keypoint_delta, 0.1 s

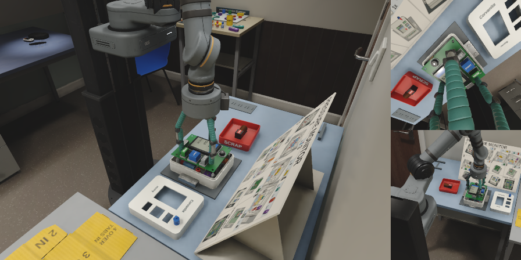R 11 513 592, 0 100 -1, -53 -1 -85, 99. Base. Camera 588, -1 60 80, 100 1 0

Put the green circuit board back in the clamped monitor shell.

R500503501492499487510499515 B500500500
